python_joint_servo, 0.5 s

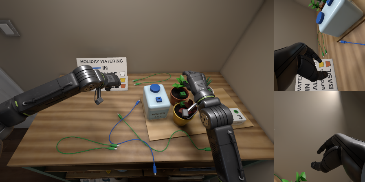R joints -2 18 0 133 11 -34 0, 528 -212 251, 85 4 -53, 51 20 84, 15, tips 12 20 105, 13 58 105, 5 37 62, -8 34 56, -18 33 50. L joints 62 44 -68 113 45 -61 0, 553 108 170, 39 21 -90, -51 86 -3, 15, tips 12 -20 105, 13 -59 105, 5 -36 62, -8 -34 55, -18 -33 50. Torso joints 799. Base. Head -1 48. Camera 133 -1 608, 67 -1 -74, -2 -100 0
right.servo_j([-0.033, 0.307, 0.002, 2.318, 0.194, -0.600, 0.009])
right.gripper.move(0.015)
right.move_thumb(0.012, 0.020, 0.105)
right.move_index(0.013, 0.058, 0.105)
right.move_middle(0.005, 0.037, 0.062)
right.move_ring(-0.008, 0.034, 0.056)
right.move_little(-0.018, 0.033, 0.050)
left.servo_j([1.087, 0.776, -1.195, 1.965, 0.794, -1.064, 0.006])
left.gripper.move(0.015)
left.move_thumb(0.012, -0.020, 0.105)
left.move_index(0.013, -0.059, 0.105)
left.move_middle(0.005, -0.036, 0.062)
left.move_ring(-0.008, -0.034, 0.055)
left.move_little(-0.018, -0.033, 0.050)
torso.move(0.799)
base.move(0.000, 0.000, 0.000)
head.move(-0.018, 0.829)

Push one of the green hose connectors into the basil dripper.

right.servo_j([-0.033, 0.308, 0.002, 2.317, 0.195, -0.598, 0.009])
right.gripper.move(0.014)
right.move_index(0.012, 0.058, 0.105)
right.move_little(-0.017, 0.033, 0.050)
left.servo_j([1.151, 0.653, -1.268, 1.710, 1.203, -0.974, -0.575])
left.move_thumb(0.013, -0.020, 0.105)
left.move_index(0.013, -0.058, 0.105)
left.move_middle(0.005, -0.036, 0.063)
